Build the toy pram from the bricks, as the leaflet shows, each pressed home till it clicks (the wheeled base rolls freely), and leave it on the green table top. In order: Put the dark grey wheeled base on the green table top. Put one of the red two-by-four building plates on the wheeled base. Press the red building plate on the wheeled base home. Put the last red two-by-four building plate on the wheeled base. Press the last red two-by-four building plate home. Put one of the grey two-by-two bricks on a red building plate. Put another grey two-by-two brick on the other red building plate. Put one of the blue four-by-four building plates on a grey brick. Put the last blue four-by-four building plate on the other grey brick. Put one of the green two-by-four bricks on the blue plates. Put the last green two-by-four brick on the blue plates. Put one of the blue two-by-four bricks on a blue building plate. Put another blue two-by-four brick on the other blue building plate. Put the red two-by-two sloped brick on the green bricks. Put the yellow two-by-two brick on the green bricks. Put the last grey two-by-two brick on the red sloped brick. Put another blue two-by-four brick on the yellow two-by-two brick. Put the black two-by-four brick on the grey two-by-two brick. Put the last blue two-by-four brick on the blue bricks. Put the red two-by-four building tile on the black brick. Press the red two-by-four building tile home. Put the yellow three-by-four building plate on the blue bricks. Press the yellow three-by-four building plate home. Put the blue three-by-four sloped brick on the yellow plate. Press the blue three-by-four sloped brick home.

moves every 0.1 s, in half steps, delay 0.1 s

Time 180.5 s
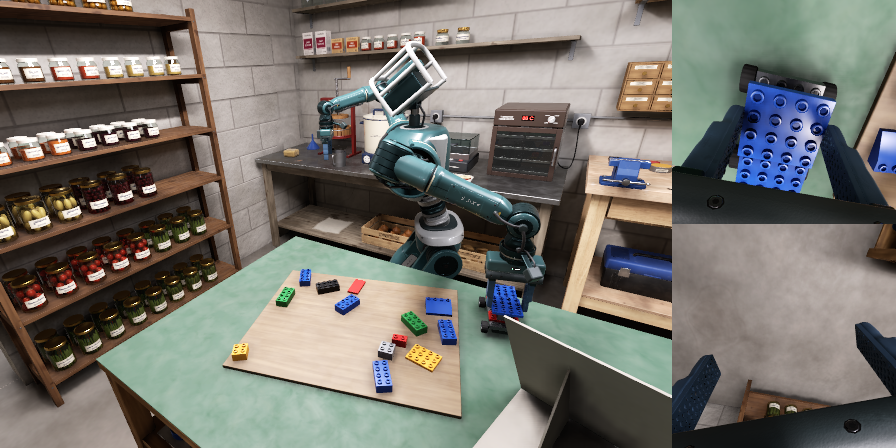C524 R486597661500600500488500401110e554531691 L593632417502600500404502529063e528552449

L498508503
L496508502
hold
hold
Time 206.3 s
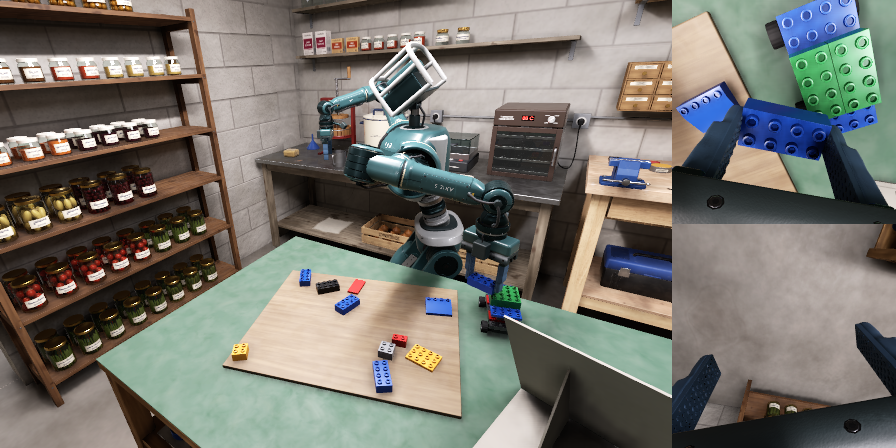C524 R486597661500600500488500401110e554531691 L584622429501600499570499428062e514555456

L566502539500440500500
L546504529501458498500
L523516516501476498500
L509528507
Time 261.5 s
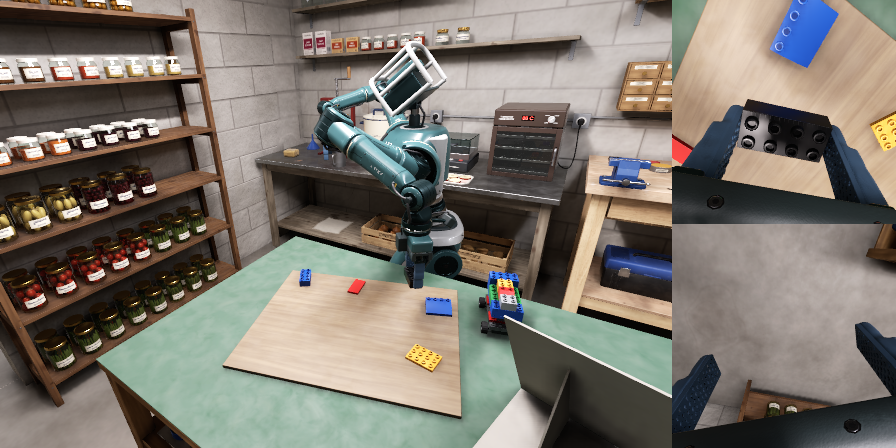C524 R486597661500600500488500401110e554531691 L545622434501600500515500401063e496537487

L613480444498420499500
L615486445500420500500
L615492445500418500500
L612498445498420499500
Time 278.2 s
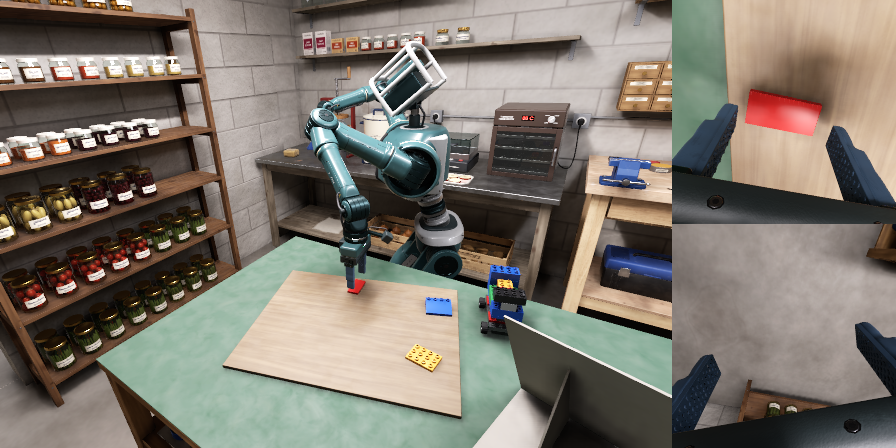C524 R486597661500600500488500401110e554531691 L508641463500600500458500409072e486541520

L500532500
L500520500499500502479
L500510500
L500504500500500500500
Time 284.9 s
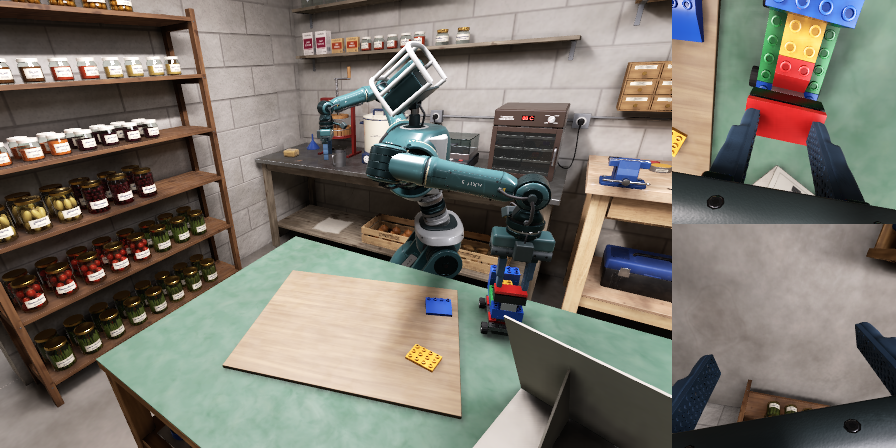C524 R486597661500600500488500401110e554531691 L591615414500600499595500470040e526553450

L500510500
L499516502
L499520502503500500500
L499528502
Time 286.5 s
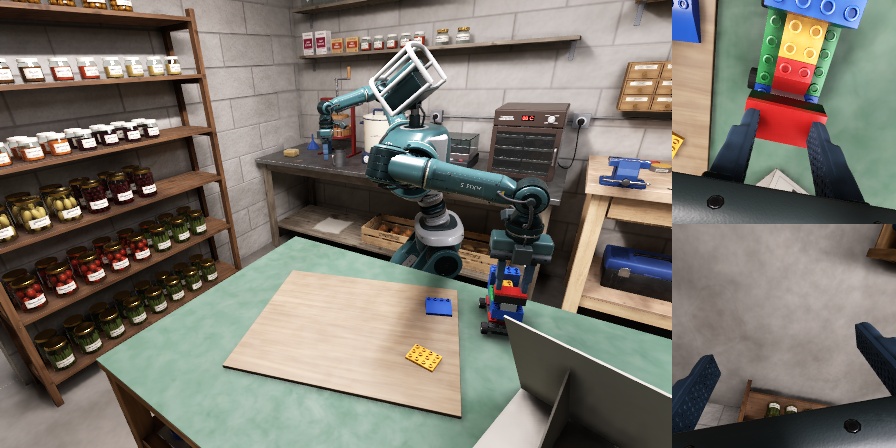C524 R486597661500600500488500401110e554531691 L591616413500600500595500470040e526553450

L479478494500504500533
L460486486500510500500
L440494479500514500500
L421498474500518500500
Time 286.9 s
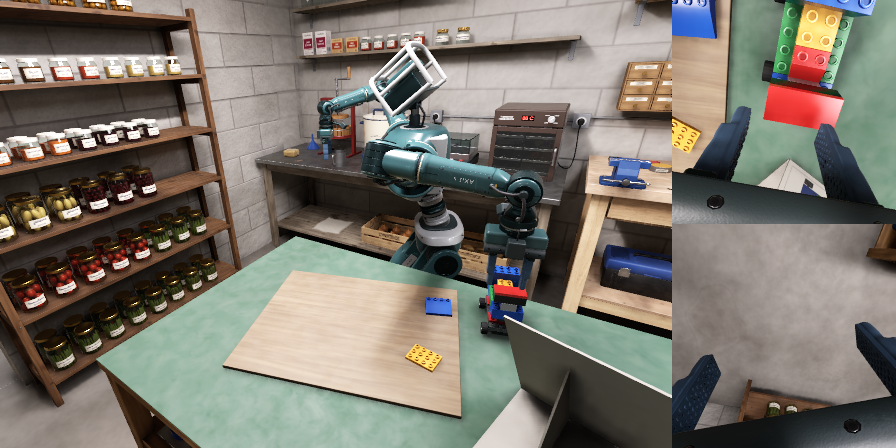C524 R486597661500600500488500401110e554531691 L585612412500600499594500465057e523551452

L411504471500520500500
L405522469500520500500
L405546469500520500500
L406570467500522500500
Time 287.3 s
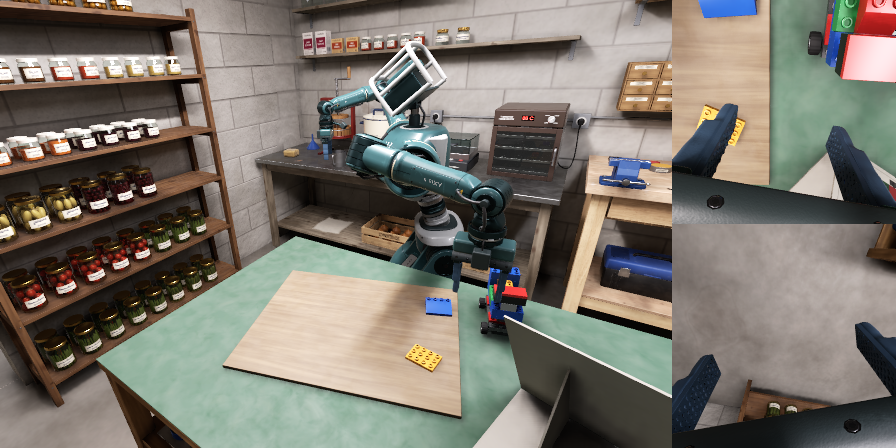C524 R486597661500600500488500401110e554531691 L566615405500600500588499453073e515549457

L408584468500520500500
L415582472499518502500
L427570476499516502500
L450550483499512502500
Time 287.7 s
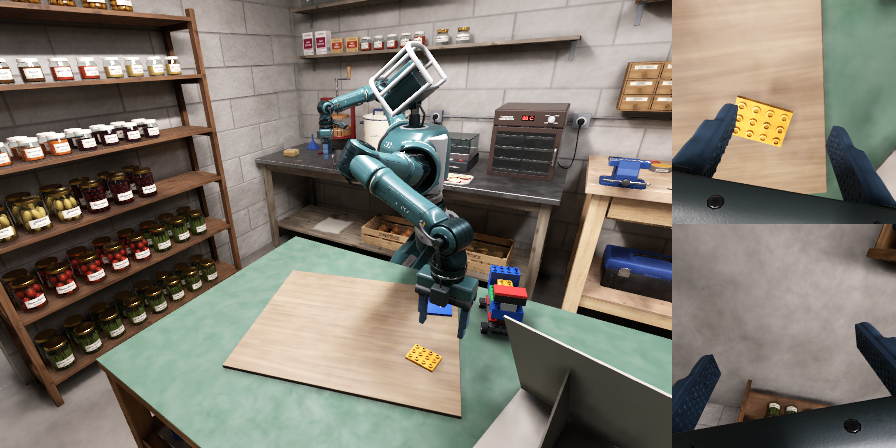C524 R486597661500600500488500401110e554531691 L548632399500600500581500441073e510553459

L467532490500508500500
L485514493
hold
L500500500
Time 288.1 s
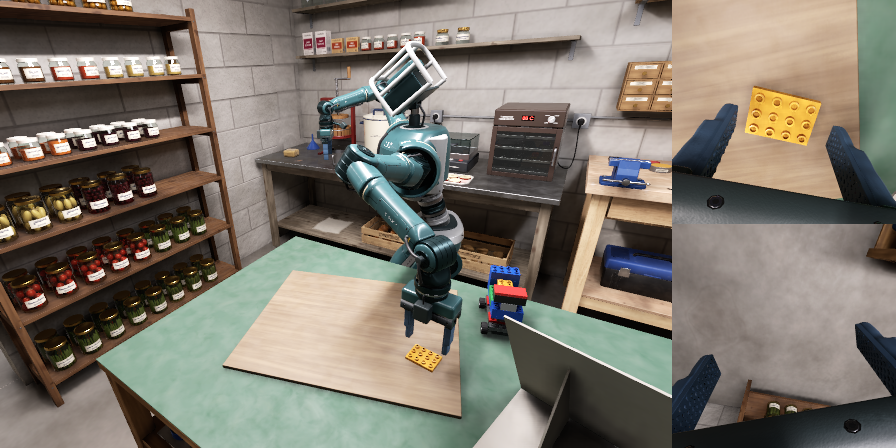C524 R486597661500600500488500401110e554531691 L542638397500600500578499437073e509556459

hold
L500502500
L500508500
L500518500500502500500
L500532500
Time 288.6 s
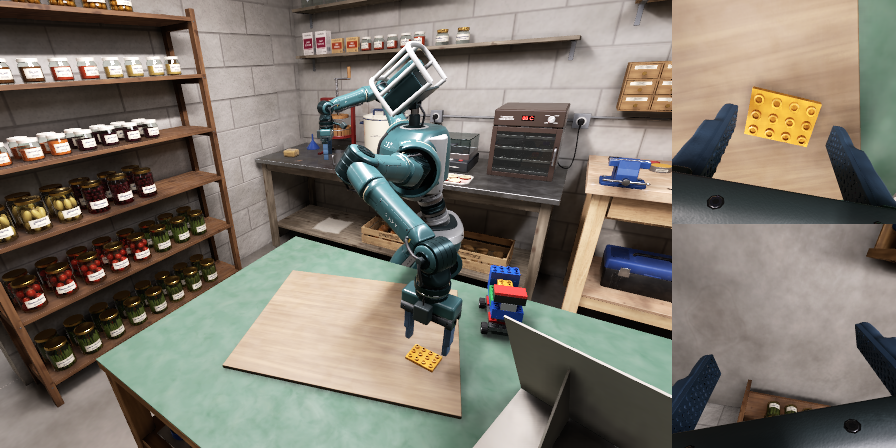C524 R486597661500600500488500401110e554531691 L542639397500600500577500437073e509556459

L500540500
L500534500
L500522500500500500479
L500510500
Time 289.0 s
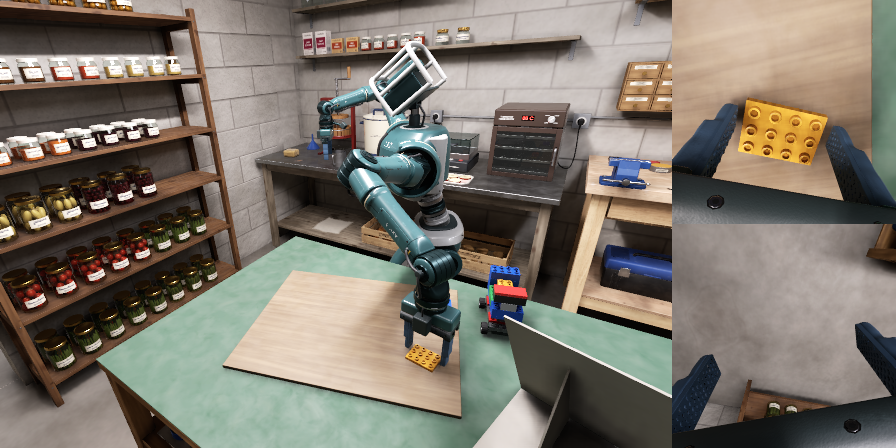C524 R486597661500600500488500401110e554531691 L542646397500600500577500436073e510558457

hold
hold
L500498500500500500490
L500484500500500500490
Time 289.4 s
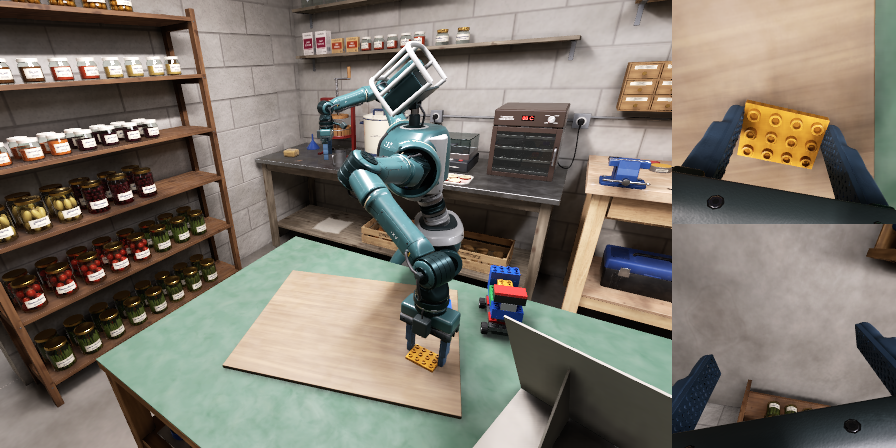C524 R486597661500600500488500401110e554531691 L542647397500600500577500436063e510559457

L502464501
L508446506500498500500
L519434515500496500500
L539430528500492500500
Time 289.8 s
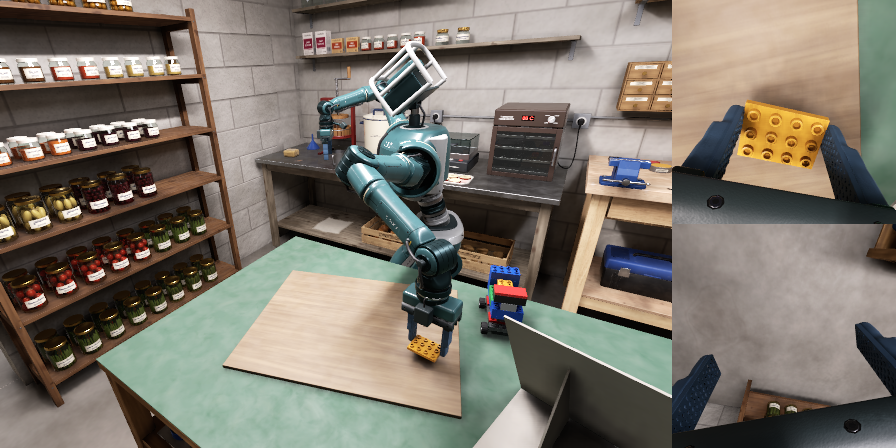C524 R486597661500600500488500401110e554531691 L543638398500600500578499437063e509556458

L559426539500488500500
L577416551500484500500
L588412559501482498500e511462511
L593428563501482498500
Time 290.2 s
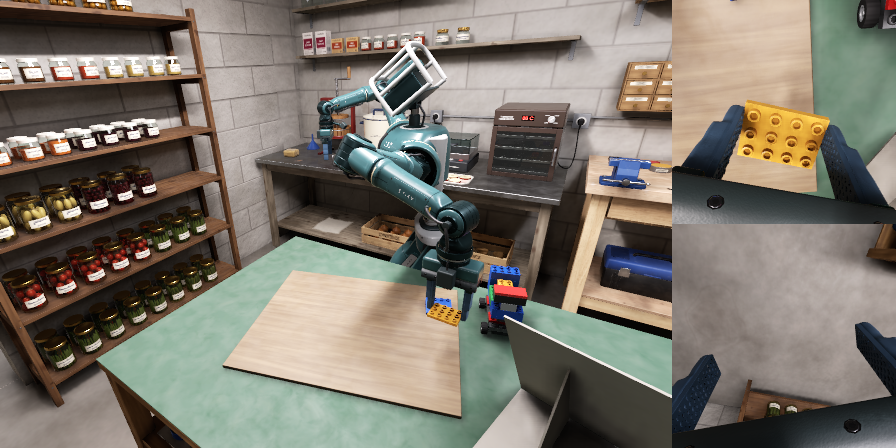C524 R486597661500600500488500401110e554531691 L556622406500600499583499444063e508550462

L595456564503482500500
L595480564501482498500
L595496564501480498500
L593500563501480498500
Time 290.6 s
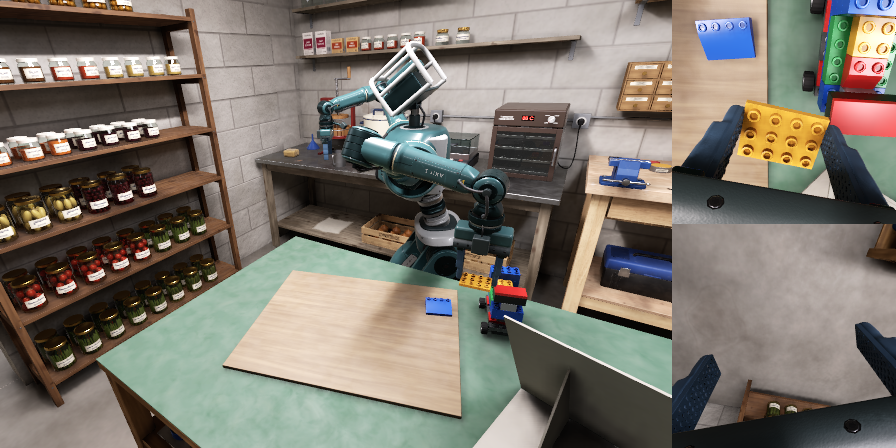C524 R486597661500600500488500401110e554531691 L576613420501600499590499456063e513545461

L590502561501482498500
L579502552500484500500
L563504542498488499500
L540510527500492497500
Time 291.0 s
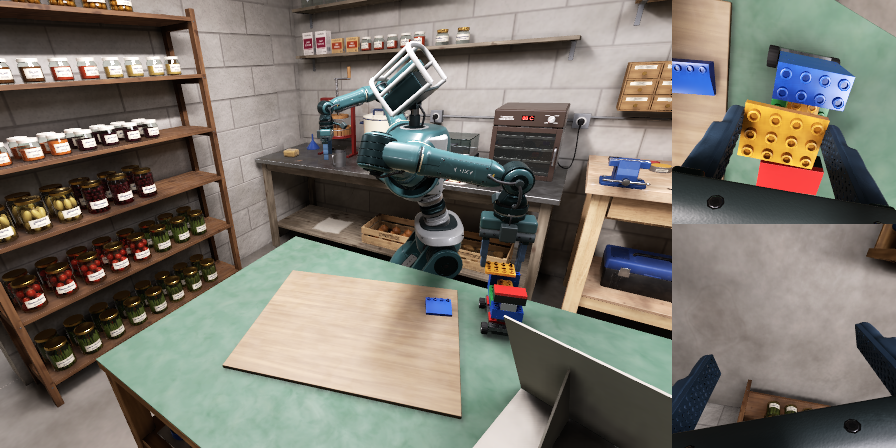C524 R486597661500600500488500401110e554531691 L593613432501600499595499467063e521547455

L519516515501496498500
L508512506
hold
hold
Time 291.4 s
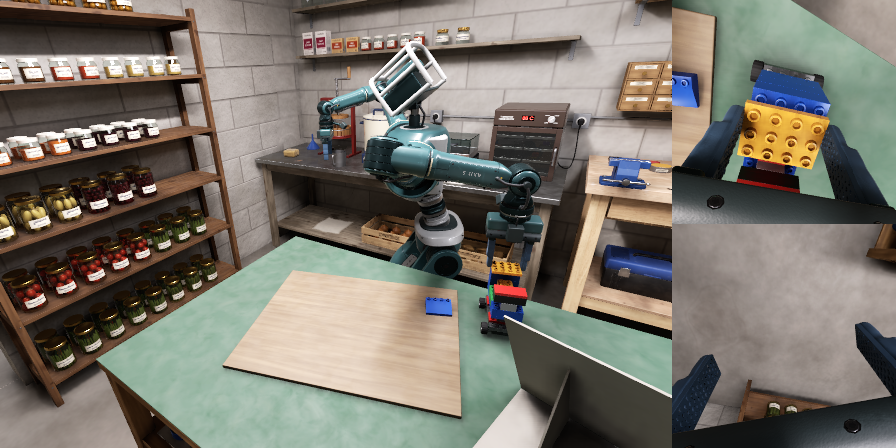C524 R486597661500600500488500401110e554531691 L597616435501600500595499470063e524550452

L498500499
hold
L500502503
L503502505499500502500
L505504507
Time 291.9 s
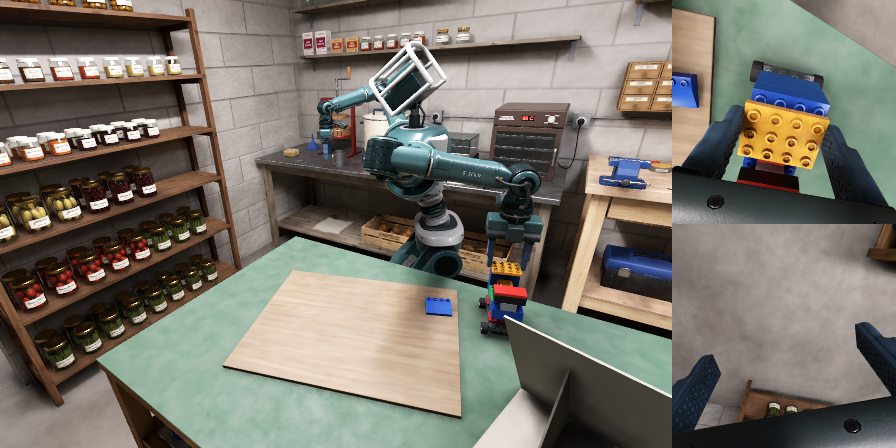C524 R486597661500600500488500401110e554531691 L597616435501600500595499470063e524550452

L503504505
L502504504
L500506503
L502508501
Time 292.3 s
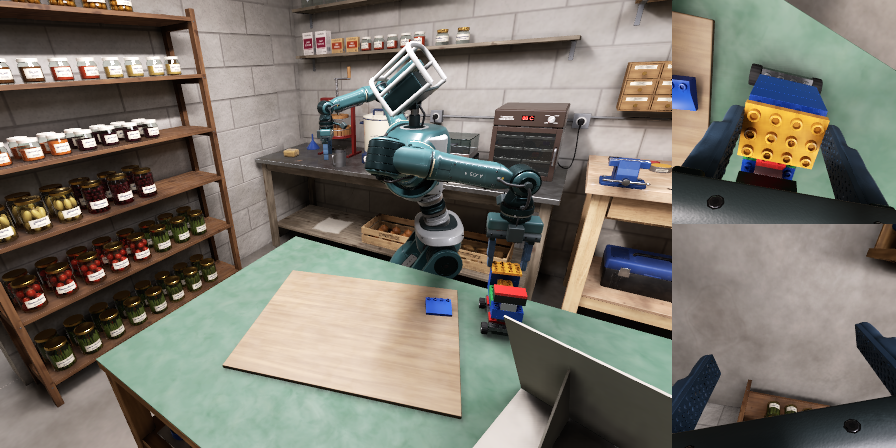C524 R486597661500600500488500401110e554531691 L598617436501600499595499470063e525550452

L503508500
hold
hold
hold
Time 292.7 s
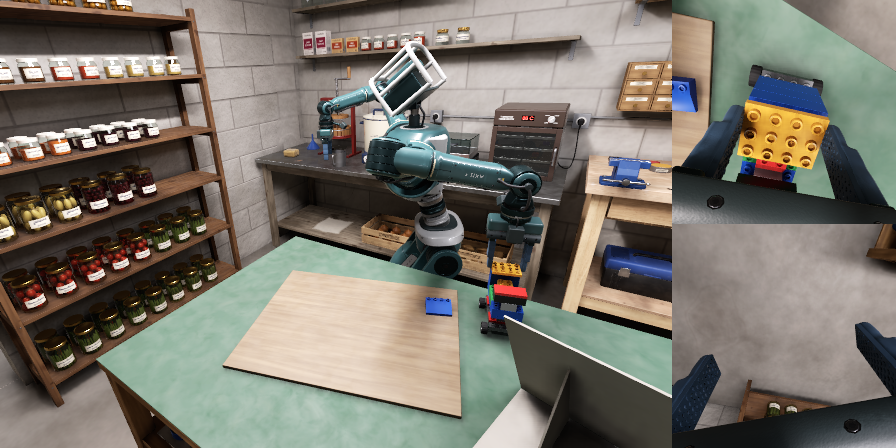C524 R486597661500600500488500401110e554531691 L598617436500600499595500470063e526550451

L501500498500500500500
L501496498
L502496501
L499498504
hold
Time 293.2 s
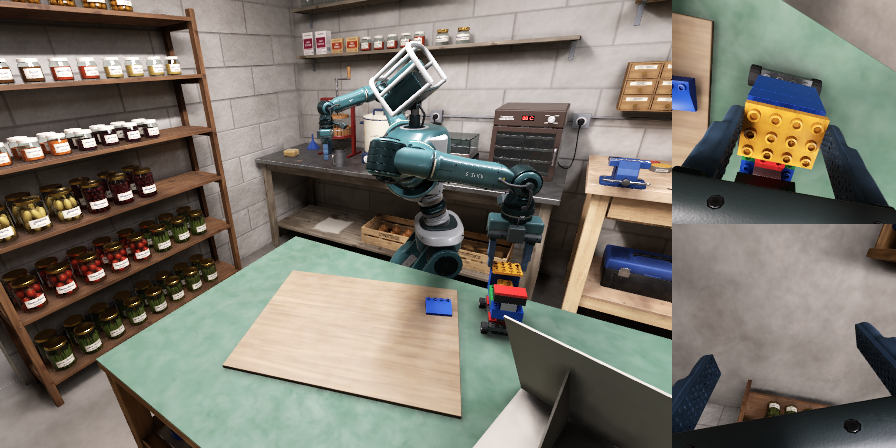C524 R486597661500600500488500401110e554531691 L598617436500600499595500470063e526550451

L500502500
L501506498
L501508498
hold
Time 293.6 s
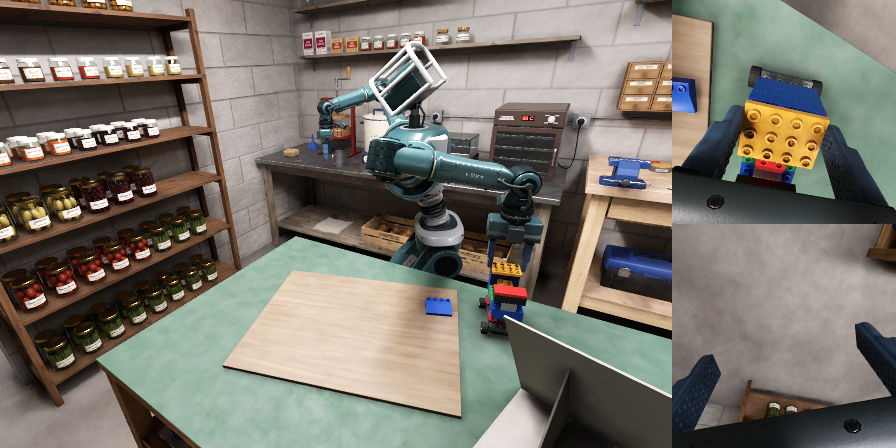C524 R486597661500600500488500401110e554531691 L598617436500600499595500470063e526550451

hold
hold
L500502500
L500500500500500500510
